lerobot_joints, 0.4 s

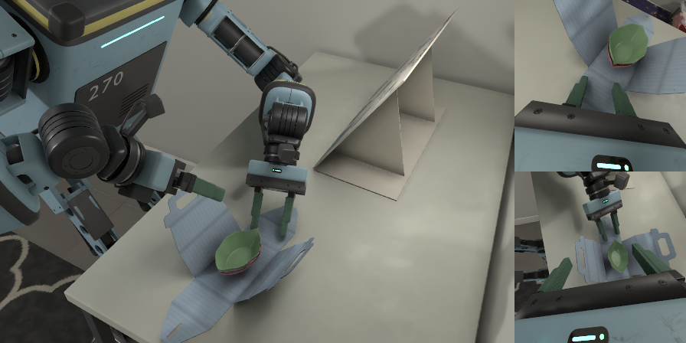R joints 84 70 -49 132 -84 61 -35, 427 -190 985, 25 64 -73, 96 -9 26, 110. L joints 74 17 -59 97 -123 58 -12, 514 -83 837, 22 -72 -66, -96 -29 0, 45. Torso joints 394. Base. Camera 783 -577 1443, -39 66 -64, 86 51 0
{"right_j1.pos": 83.5, "right_j2.pos": 70.4, "right_j3.pos": -48.9, "right_j4.pos": 131.7, "right_j5.pos": -83.6, "right_j6.pos": 60.8, "right_j7.pos": -34.8, "right_grip.pos": 100, "left_j1.pos": 73.5, "left_j2.pos": 16.7, "left_j3.pos": -59.3, "left_j4.pos": 97.4, "left_j5.pos": -122.7, "left_j6.pos": 58.0, "left_j7.pos": -11.7, "left_grip.pos": 41, "t1.pos": 393.5, "forward.pos": 0.0, "left.pos": 0.0, "turn_left.pos": 0.0}

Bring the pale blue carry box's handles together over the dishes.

{"right_j1.pos": 79.8, "right_j2.pos": 69.8, "right_j3.pos": -50.6, "right_j4.pos": 130.2, "right_j5.pos": -86.1, "right_j6.pos": 57.6, "right_j7.pos": -37.1, "right_grip.pos": 100, "left_j1.pos": 73.4, "left_j2.pos": 16.5, "left_j3.pos": -59.8, "left_j4.pos": 96.6, "left_j5.pos": -123.0, "left_j6.pos": 58.2, "left_j7.pos": -11.9, "left_grip.pos": 41, "t1.pos": 393.2, "forward.pos": -0.1, "left.pos": 0.2, "turn_left.pos": 0.0}
